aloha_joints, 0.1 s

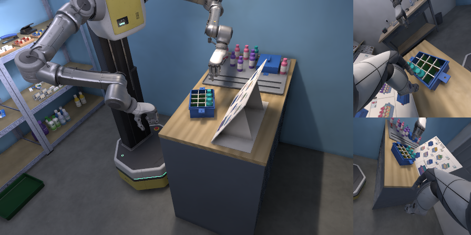R joints 35 71 -55 108 94 -43 -40, 550 -327 981, 0 0 -100, 34 94 0, 31, tips 13 18 134, 16 83 135, 7 47 80, -11 44 71. L joints 44 57 -63 111 79 -46 -24, 561 168 986, 1 -1 -100, -21 98 -1, 17, tips 15 -27 134, 16 -74 136, 6 -47 79, -11 -43 71. Torso joints 912. Base. Camera 1272 -845 1700, -56 54 -62, 75 66 -11
[0.769, 1.003, -1.097, 1.944, 1.386, -0.797, -0.424, 0.16, 0.015, -0.027, 0.134, 0.016, -0.074, 0.136, 0.006, -0.047, 0.079, -0.011, -0.043, 0.071, 0.608, 1.248, -0.958, 1.884, 1.646, -0.754, -0.697, 0.30, 0.013, 0.018, 0.134, 0.016, 0.083, 0.135, 0.007, 0.047, 0.080, -0.011, 0.044, 0.071, 0.912, 0.000, 0.000, 0.000]

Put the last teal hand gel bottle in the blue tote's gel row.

[0.685, 1.104, -1.057, 1.982, 1.323, -0.732, -0.315, 0.16, 0.015, -0.027, 0.134, 0.016, -0.073, 0.136, 0.006, -0.047, 0.080, -0.011, -0.044, 0.071, 0.608, 1.247, -0.959, 1.884, 1.645, -0.755, -0.696, 0.30, 0.013, 0.018, 0.134, 0.016, 0.083, 0.135, 0.007, 0.047, 0.080, -0.011, 0.044, 0.071, 0.912, 0.000, 0.000, 0.000]
